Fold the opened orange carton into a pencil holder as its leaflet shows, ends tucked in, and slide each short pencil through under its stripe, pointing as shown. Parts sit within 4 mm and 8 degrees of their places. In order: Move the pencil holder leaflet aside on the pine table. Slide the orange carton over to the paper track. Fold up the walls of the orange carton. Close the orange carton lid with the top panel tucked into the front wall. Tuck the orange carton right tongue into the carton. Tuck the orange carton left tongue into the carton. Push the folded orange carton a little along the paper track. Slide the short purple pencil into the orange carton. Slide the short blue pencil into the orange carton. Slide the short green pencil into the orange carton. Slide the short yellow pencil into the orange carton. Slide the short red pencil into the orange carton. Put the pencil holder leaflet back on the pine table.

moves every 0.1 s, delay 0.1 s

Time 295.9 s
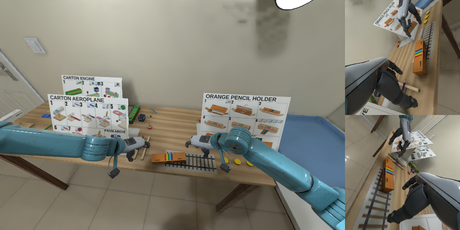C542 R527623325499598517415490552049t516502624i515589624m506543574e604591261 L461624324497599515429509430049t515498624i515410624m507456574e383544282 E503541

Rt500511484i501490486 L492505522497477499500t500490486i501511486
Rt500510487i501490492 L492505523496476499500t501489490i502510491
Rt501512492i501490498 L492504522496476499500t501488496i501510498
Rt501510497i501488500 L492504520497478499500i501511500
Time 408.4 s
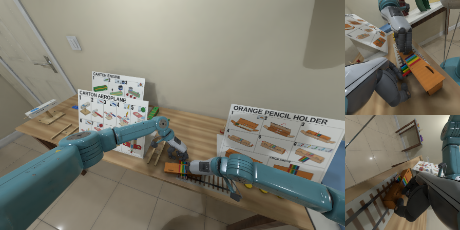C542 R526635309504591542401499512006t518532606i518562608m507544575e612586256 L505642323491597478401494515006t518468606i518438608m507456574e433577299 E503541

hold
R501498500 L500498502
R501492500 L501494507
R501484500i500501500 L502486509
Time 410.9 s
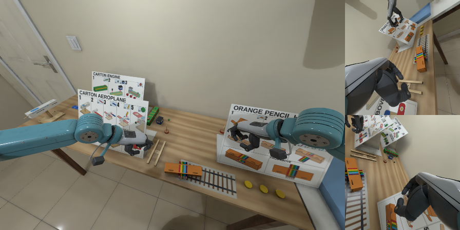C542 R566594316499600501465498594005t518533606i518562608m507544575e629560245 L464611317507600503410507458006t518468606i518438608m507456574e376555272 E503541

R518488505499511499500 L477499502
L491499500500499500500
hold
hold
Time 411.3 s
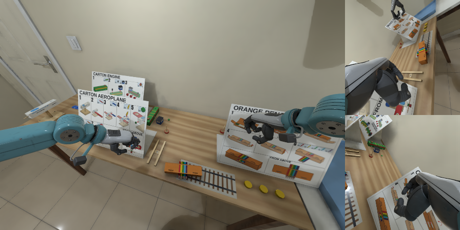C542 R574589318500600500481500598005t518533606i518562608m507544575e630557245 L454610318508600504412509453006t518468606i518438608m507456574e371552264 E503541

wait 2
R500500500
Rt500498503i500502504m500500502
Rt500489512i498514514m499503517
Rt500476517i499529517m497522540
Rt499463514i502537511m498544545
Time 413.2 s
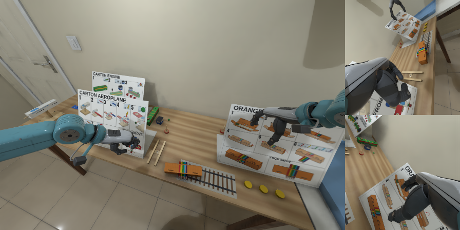C542 R584582320500600501492499600072t515504625i521591625m504591625e632552241 L454610318507600504412509453006t518468606i518438608m507456574e371552264 E503541

R543474511501515500500t500512500i500488500m500488500
R542476515501515500500t500502500i500499500m500499500
R537482523497513500500t501512498i500493499m500497499
R532487529492510501500t500501500i500497500m500496500
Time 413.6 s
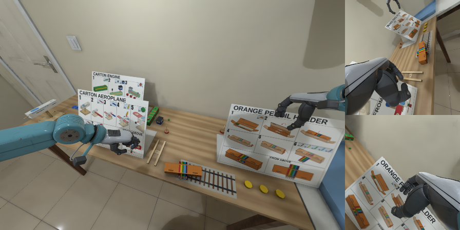C542 R602571324500600502513498599047t515516625i521578625m504579625e633549239 L454610318507600504412509453006t518468606i518438608m507456574e371552264 E503541

R525493535489508502500t500503500m500495500
R522497538488507502500m500500501
R517502534484505503500t501513498i500492499m500498499
R513506527481503504500t500502500i500498500m500499500
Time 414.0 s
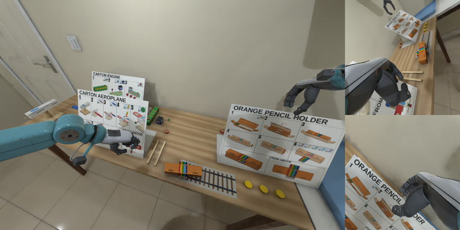C542 R614567337496599489526512596041t515519624i521575625m504576625e626552258 L454610318507600504412508453006t518468606i518438608m507456574e371552264 E503541

R508507518482501504500t500498500i500501500m500498500
R504507510486500503500
R502505505491500501500 L500500500
R501502502495500500500
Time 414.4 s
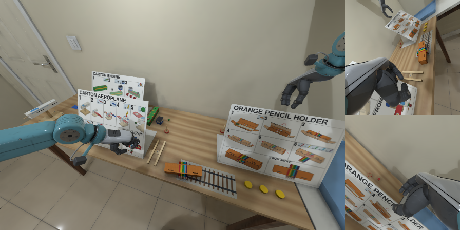C542 R618569344488593465527537589038t515521624i521573625m504575625e615547275 L454610318507600504412508453006t518468606i518438608m507456574e371552264 E503541

R500501501
hold
hold
hold
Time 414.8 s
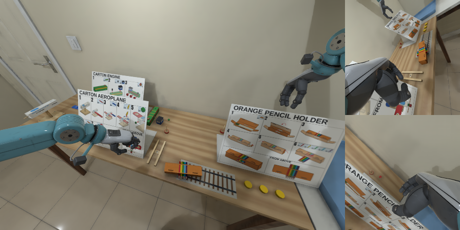C542 R618570345488591461526541587039t515520624i521574625m504574625e613545277 L454610318507600504412508453006t518468606i518438608m507456574e371552264 E503541

R499507497
R498514493
R498518491
R498519491
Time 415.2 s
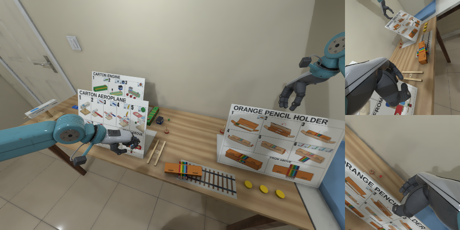C542 R617573343488591461527540588039t515520624i521574625m504574625e614548275 L454610318507600504412508453006t518468606i518438608m507456574e371552264 E503541

R497519491e510510487
R498517492
R499510494
R499504498
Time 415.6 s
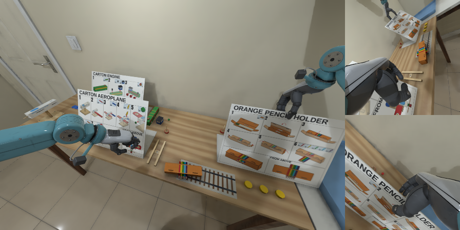C542 R616580339489591461527540588039t515520624i521574625m504574625e618552270 L454610318507600504412508453006t518468606i518438608m507456574e371552264 E503541

hold
hold
hold
Rt500504500i500496500m500495500
hold
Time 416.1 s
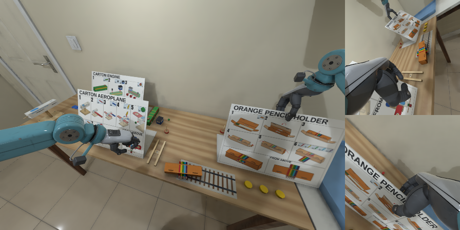C542 R616581339488591461527541587039t515520624i521574625m504574625e618553269 L454610318507600504412508453006t518468606i518438608m507456574e371552264 E503541

Rt500504500i500496500m500495500
Rt500503500i500496500m500495500
Rt500503500i500496500m500495500
Rt500503500i500496500m500495500
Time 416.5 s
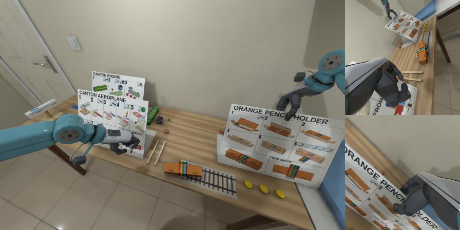C542 R616581339488591461526541587029t515524624i521569625m504568625e618553269 L454610318507600504412508453006t518468606i518438608m507456574e371552264 E503541

Rt500503500i500496500m500495500
Rt500503500i500496500m500495500
Rt500504500i500496500m500495500
Ri500496500m500495500
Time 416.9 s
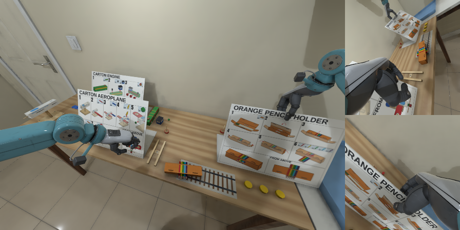C542 R616581339488591461526541587020t516527624i521564625m504561625e618553269 L454610318507600504412508453006t518468606i518438608m507456574e371552264 E503541

Rt499504500i500495500m500495500
Rt499504500i500495500m500495500
Rt500504500i500495500m500495500
Rt500504500i500495500m500495500
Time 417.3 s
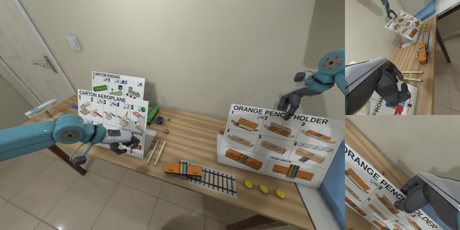C542 R616581339488591461526541587010t515532624i521558625m504556626e618553269 L454610318507600504412508453006t518468606i518438608m507456574e371552264 E503541

Rt500504500i500495500m500499499
Rt500504500i500495500
Rt500504500i500495500
Rt500504500i500499500
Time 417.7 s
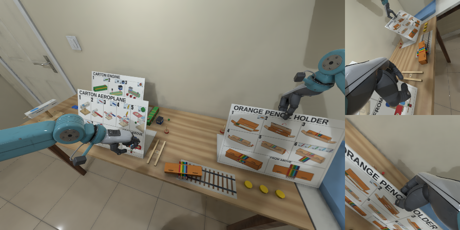C542 R616581339488591461526541587002t515537624i521553626m504554625e618553269 L454610318507600504412508453006t518468606i518438608m507456574e371552264 E503541

Rt500505500
Rt501511496i499489495m500497498
Rt503523490i499482492m500493497
Rt504533482i498476487m501490495
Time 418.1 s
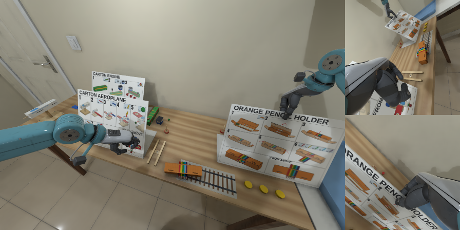C542 R616581339488591461527541587000t515538625i520551626m504553624e618553270 L454610318507600504412508453006t518468606i518438608m507456574e371552264 E503541

Ri499479488
Rt505535482i500477488m501492496
Rt505533483m500491496
hold
hold
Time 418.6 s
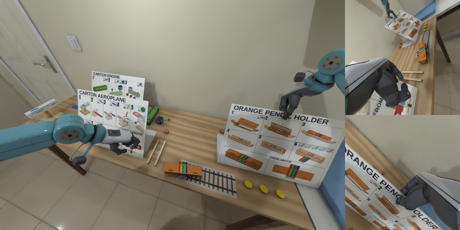C542 R616581339488591461527541587000t515540624i521551626m505552624e618553269 L454610318507600504412508453006t518468606i518438608m507456574e371552264 E503541

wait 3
R499498497501500500500
R497494491503500499500
R496492486505500499500
R496491484506500499500
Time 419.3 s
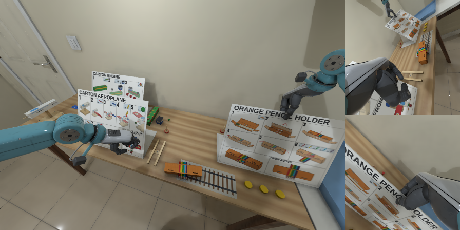C542 R616580337489592463527539588000t515540624i521551626m505552624e620553267 L454610318507600504412508453006t518468606i518438608m507456574e371552264 E503541

R496491483506500498500
R495492483507500498500
R495490483506500499500
R495488485505500499500
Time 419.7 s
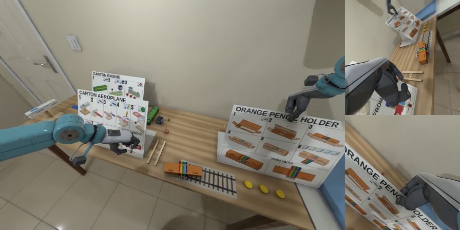C542 R614577331492596472528529592000t516540624i521551626m505552624e625554258 L454610318508600504412509453006t518468606i518438608m507456574e371552264 E503541

R495485489m500490495
R493482493501500500500
R486482498
R476489504
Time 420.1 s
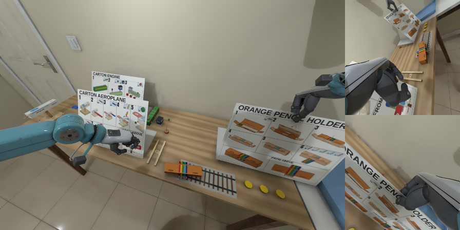C542 R611571326493597477528524593000t515539624i521551626m505552624e628552254 L454610318507600504412508453006t518468606i518438608m507456574e371552264 E503541

R468495508
R464498510e489497521
R463498511e489494520
R463499511e489492519
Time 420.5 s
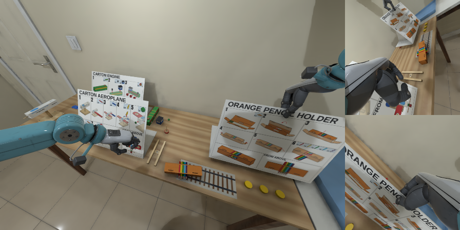C542 R599569329493597477528524593000t515539624i521551626m505552624e624552261 L454610318507600504412508453006t518468606i518438608m507456574e371552264 E503541

R463500510e487493521
R463499510e487491520
R462499510e486491520
R463498511e485489519
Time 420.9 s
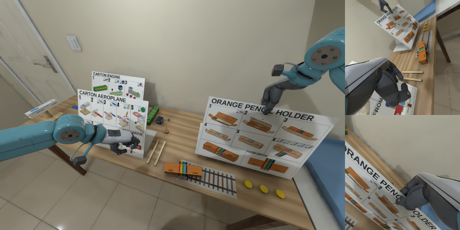C542 R584569333493597476528525593000t515539624i521551626m505552624e619549269 L454610318507600504412508453006t518468606i518438608m507456574e371552264 E503541

R463499510e483490520
R463499510e481491520
R463500510e481490519
R463498510e479490519
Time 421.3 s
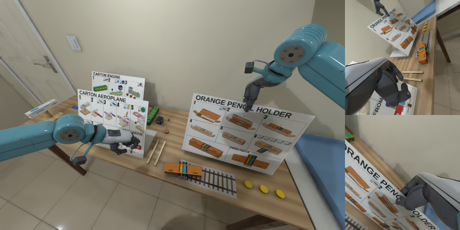C542 R569569338493597476528525593000t515539624i521551626m505552624e612545278 L454610318507600504412508453006t518468606i518438608m507456574e371552264 E503541

R468499509e481494516
R474499507
R483499505
R490499503t504532483i498477488m500489494
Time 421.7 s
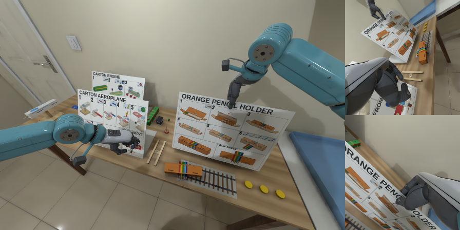C542 R555569342493597476528525593000t515539624i521551626m505552624e604541285 L454610318507600504412508453006t518468606i518438608m507456574e371552264 E503541

R495499501
hold
hold
hold
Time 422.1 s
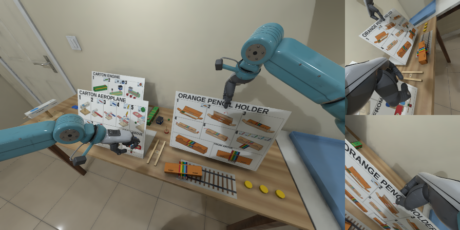C542 R552569342493597476528525593000t515539624i521551626m503551624e601541287 L454610318507600504412508453006t518468606i518438608m507456574e371552264 E503541

R500506501
R500512501
R500514501
R501511502
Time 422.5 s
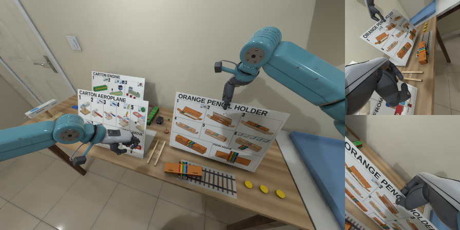C542 R552571343493597476528525593000t515539624i521551626m502551624e602543287 L454610318507600504412508453006t518468606i518438608m507456574e371552264 E503541

R502509505499500501500
R503508509497500501500
R504507513495500501500
R504506515495500501500
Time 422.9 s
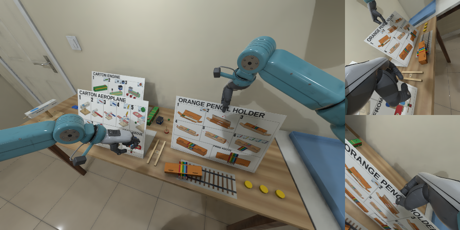C542 R553576345492596475528527592000t515539624i521551626m502551624e601545287 L454610318507600504412508453006t518468606i518438608m507456574e371552264 E503541

R504507515495500502500
R504508515495500502500
R504508514494500502500
R503507513495500501500
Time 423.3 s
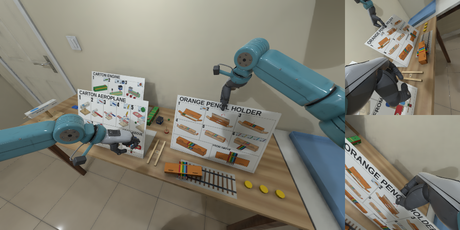C542 R555578351490594467527534590000t515539624i521551626m502551624e597545290 L454610318507600504412508453006t518468606i518438608m507456574e371552264 E503541

R502506510496500501500
R501505507497500501500
hold
R500501501
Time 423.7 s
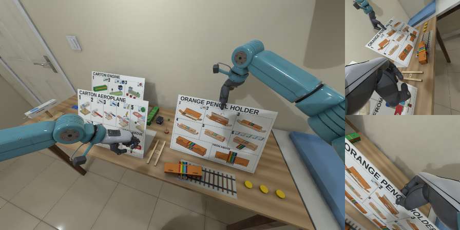C542 R556580355488591461526541587000t515539624i521551626m502551624e592545292 L454610318507600504412508453006t518468606i518438608m507456574e371552264 E503541

hold
hold
R500501500t501517493i499488495m501495497 Lt500506502i500495500
Rt499500500i500499500m500499500 Lt499511501i499489500
Rt500499500i500501500m500501500 Lt498513501i498485499
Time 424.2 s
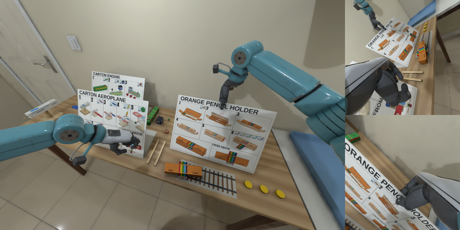C542 R556581355488591461526541587000t515538624i520551626m502551624e592545292 L454610318507600504412508453010t518471607i518436608m507456574e371552264 E503541

Rt500499500i500502500m500502500 Lt498510500
Rt501499500i500505501m500502500 Lt498506500
Rt500499499i500504500m500503500
Rt500493499i500514499m500509500 Lt500501499
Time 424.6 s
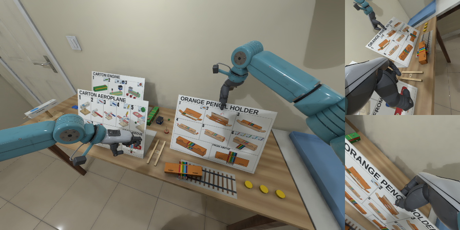C542 R556581355488591461526541587002t515536624i520552626m502553624e592545292 L454610318507600504412508453028t515483607i516422607m507456574e371552264 E503541

Rt500487500i500520498m501514501
Rt500483500i501526494m501518501
Rt500482501i501526496m501517501
Rt500489500i501512500m501513500
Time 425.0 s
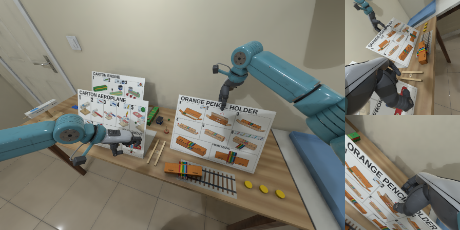C542 R556581355488591461526541587034t515522624i521574623m503569625e592545292 L454610318507600504412508453029t516483607i516422607m507456574e371552264 E503541

Rt500495500i500501503
hold
hold
hold
